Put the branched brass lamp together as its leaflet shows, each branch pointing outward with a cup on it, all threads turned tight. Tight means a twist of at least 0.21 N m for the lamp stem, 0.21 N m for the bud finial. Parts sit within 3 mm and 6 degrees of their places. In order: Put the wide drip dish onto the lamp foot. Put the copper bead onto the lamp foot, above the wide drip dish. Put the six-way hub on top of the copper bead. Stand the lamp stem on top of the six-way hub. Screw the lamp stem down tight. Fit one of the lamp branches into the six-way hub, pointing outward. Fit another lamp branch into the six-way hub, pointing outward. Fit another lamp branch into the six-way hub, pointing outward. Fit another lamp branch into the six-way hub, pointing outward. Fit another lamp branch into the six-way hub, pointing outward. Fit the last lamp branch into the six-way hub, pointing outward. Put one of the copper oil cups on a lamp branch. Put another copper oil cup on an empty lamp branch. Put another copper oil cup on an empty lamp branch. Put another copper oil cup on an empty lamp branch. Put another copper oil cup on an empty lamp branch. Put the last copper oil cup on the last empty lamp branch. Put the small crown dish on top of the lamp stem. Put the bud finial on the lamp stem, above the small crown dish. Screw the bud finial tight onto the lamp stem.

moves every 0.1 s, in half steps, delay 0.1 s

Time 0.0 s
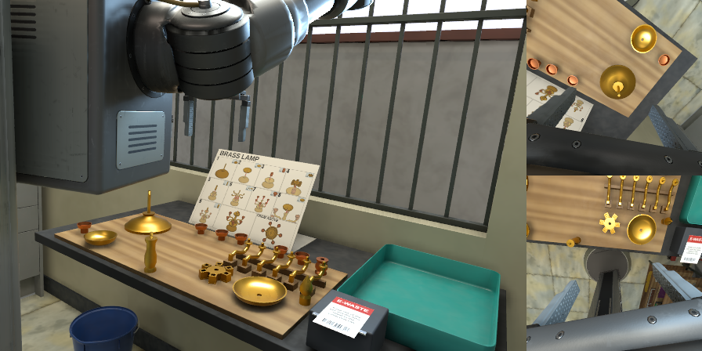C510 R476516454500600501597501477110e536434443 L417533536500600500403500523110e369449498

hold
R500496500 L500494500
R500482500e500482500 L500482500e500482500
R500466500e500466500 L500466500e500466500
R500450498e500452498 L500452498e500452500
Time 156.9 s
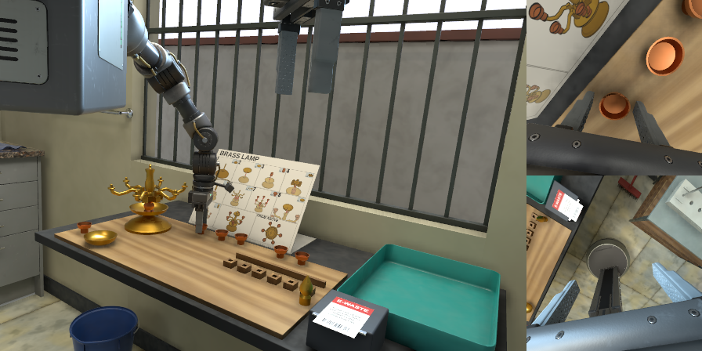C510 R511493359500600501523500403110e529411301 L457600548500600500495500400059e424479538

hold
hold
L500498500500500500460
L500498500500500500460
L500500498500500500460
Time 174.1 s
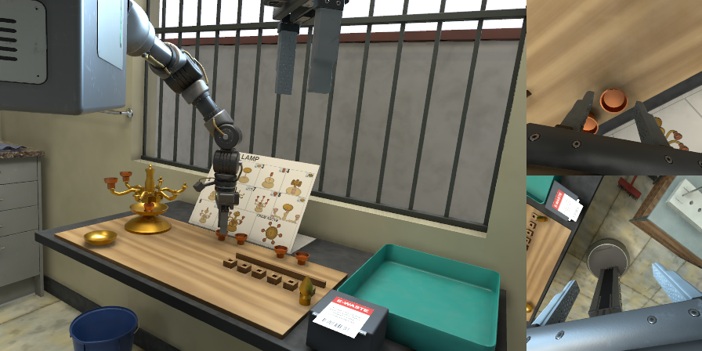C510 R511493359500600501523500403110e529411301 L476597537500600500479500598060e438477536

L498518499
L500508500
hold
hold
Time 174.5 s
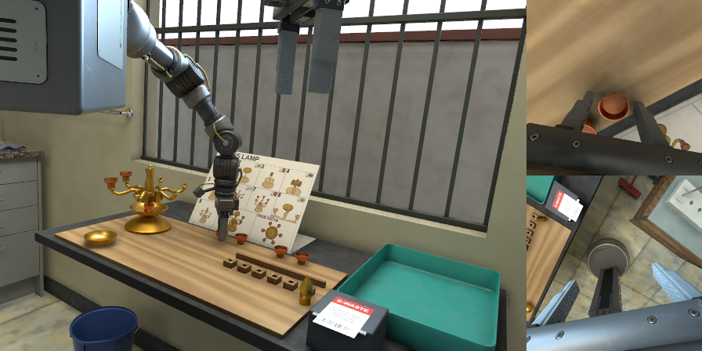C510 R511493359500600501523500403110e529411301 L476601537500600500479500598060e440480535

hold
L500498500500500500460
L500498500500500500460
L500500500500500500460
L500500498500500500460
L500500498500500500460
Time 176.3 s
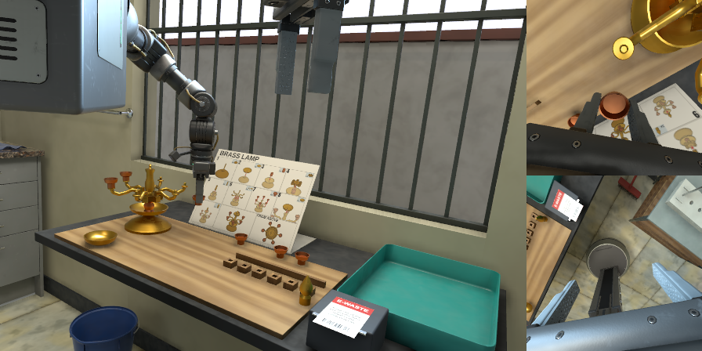C510 R511493359500600501523500403110e529411301 L453573544500600500479500598040e406463539

L396434569
L400440579e417492473
L406446585e436498475
L417458587e463494485
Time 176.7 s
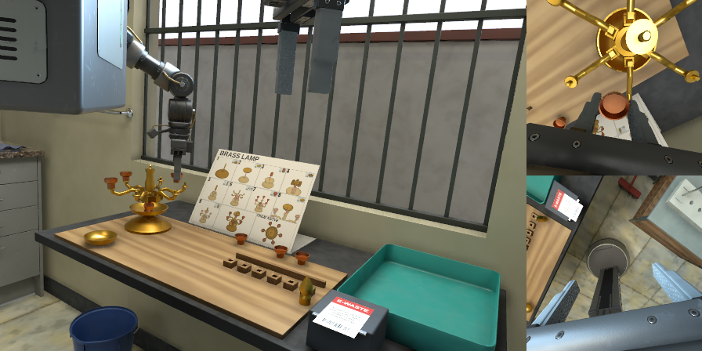C510 R511493359500600501523501403110e529411301 L432559557500600500479500598040e385459534

L429470586e489494497
L447486575
L463502565
L477514547
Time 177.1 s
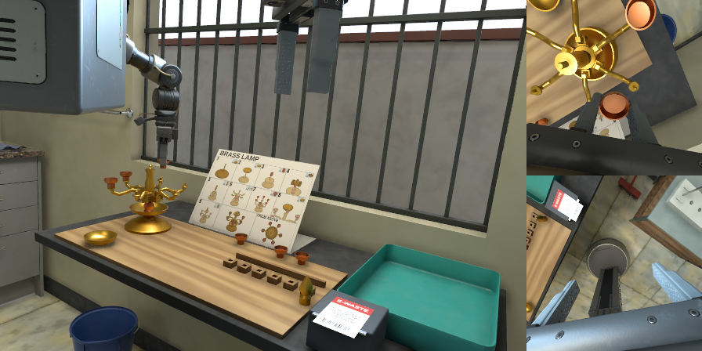C510 R510493359500600501523500403110e529411301 L417553574500600499479501598040e381459533

L488520528
L495516512
hold
L500502500
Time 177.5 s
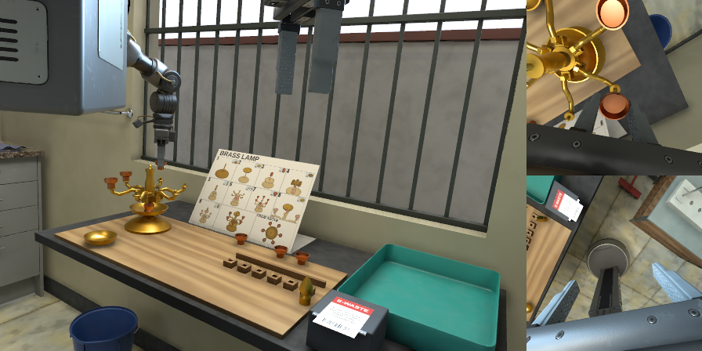C510 R511493359500600501523500403110e529411301 L414556581500600500479500598040e385459535

hold
hold
L502514501
L502528501
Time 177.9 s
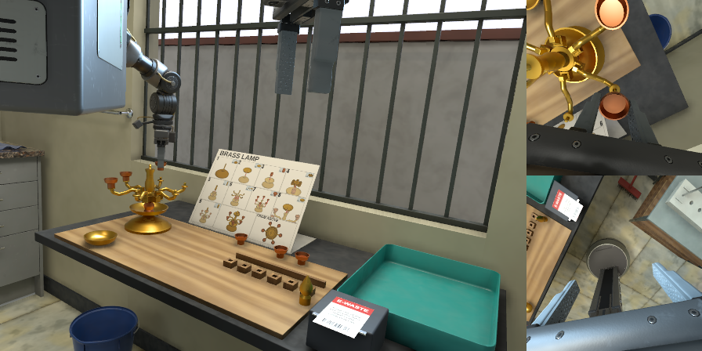C510 R511493359500600501523500403110e529411301 L414557581500600500479500598040e385459535

L502538501
L502536501
L500528500
L500518498
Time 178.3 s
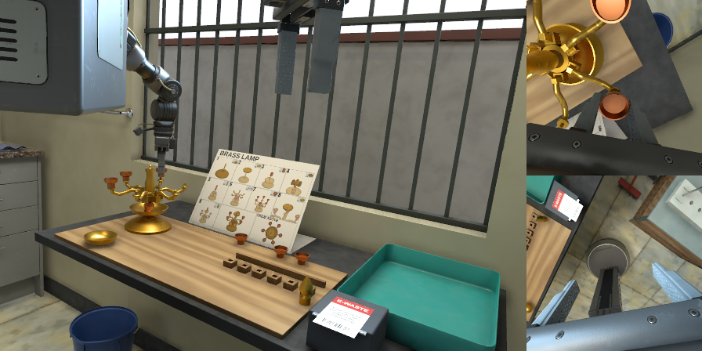C510 R511493359500600501523500403110e529411301 L415563581500600500479500598040e389460536

hold
hold
hold
hold
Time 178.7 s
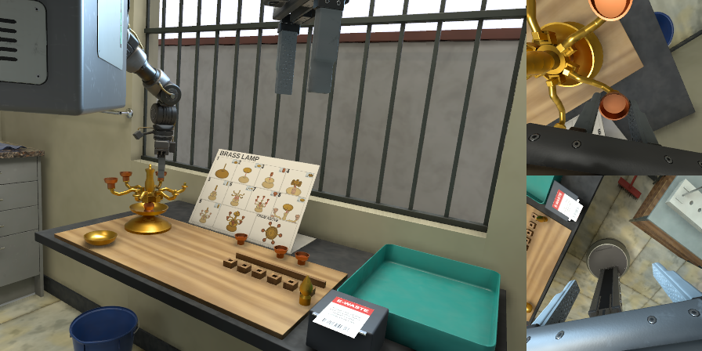C510 R511493359500600501523500403110e529411301 L415566581500600500479500598040e390461536

L500502500500500500520
hold
hold
hold
hold
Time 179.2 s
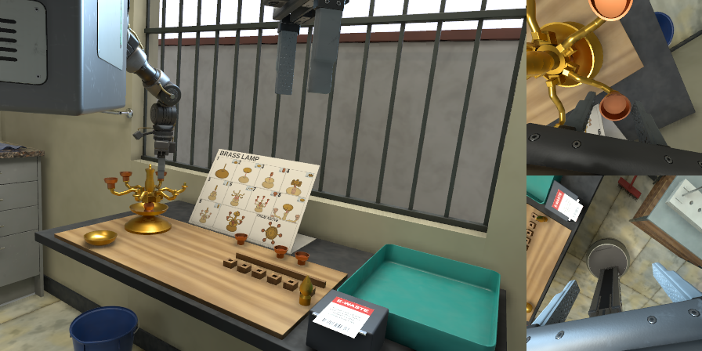C510 R511493359500600501523500403110e529411301 L415566581500600500479500598060e390461536

hold
L500492500
L500478498
L500464498
L502456500
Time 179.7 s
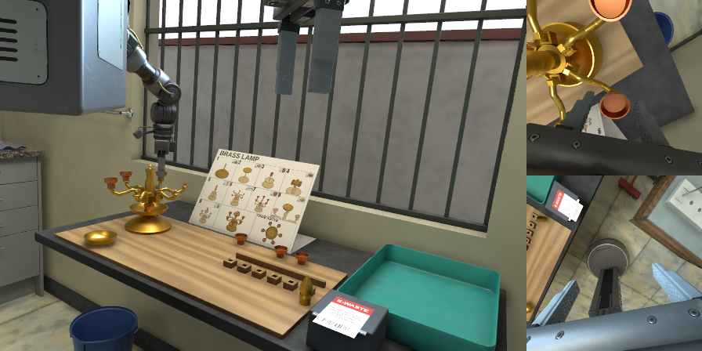C510 R511493359500600501523500403110e529411301 L414564581500600500479500598060e389460536

L513458493
L530466480500496500500
L558484461500492500500
L587502443500486500500
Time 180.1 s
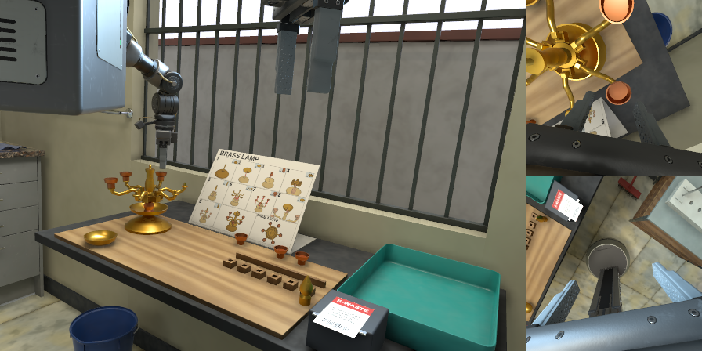C510 R511493359500600501523500403110e529411301 L417556580500600501478499598060e386459535

L610516429498482500500
L621526424498480500500
L623534422500478500500
L621538422500478500500
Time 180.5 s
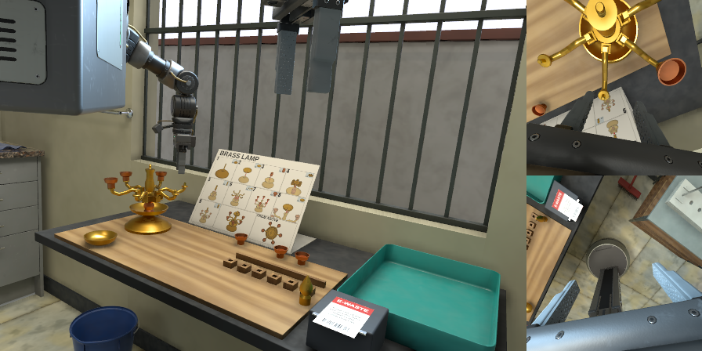C510 R511493359500600501523500403110e529411301 L437558567500600500467500594060e393460537

L620542420500476498500
L620546420500476498500e610516512
L617550423500476498500e621518505
L617552425500476500500
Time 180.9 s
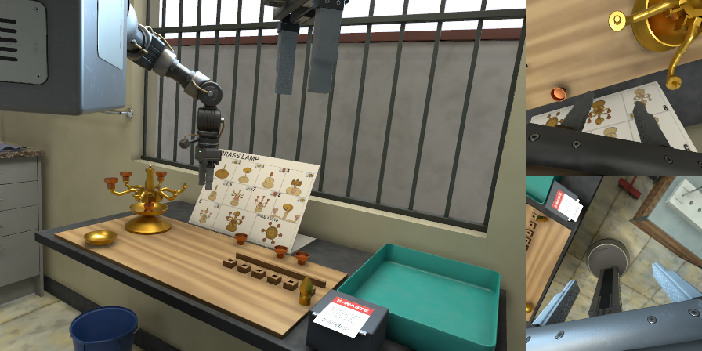C510 R511493359500600501523500403110e529411301 L461567551500600501452499588060e412463540

L606556430500478500500
L596558437500478498500
L576556450500482498500
L555552464500486498500
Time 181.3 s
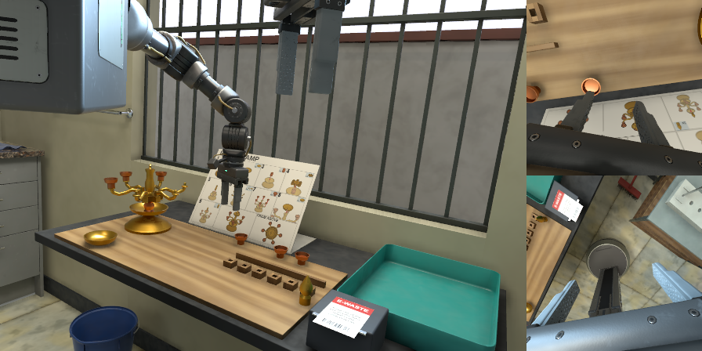C510 R511493359500600501523500403110e529411301 L483578537500600501439499579060e436469538

L535546477500492498500
L517536487500496500500
L509524496500498500500
hold
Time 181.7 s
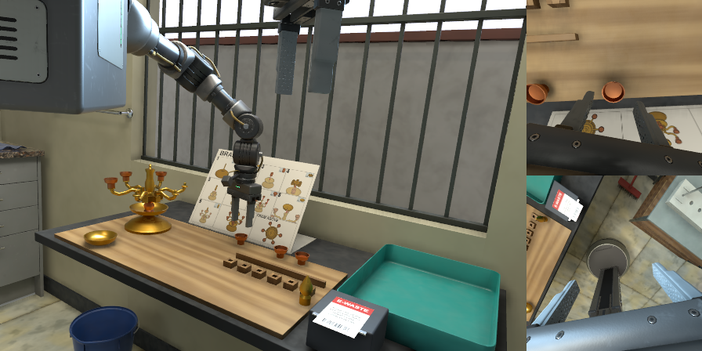C510 R511493359500600501523500403110e529411301 L491588531500600500433500575060e446476534

L500502500
hold
hold
L499522502
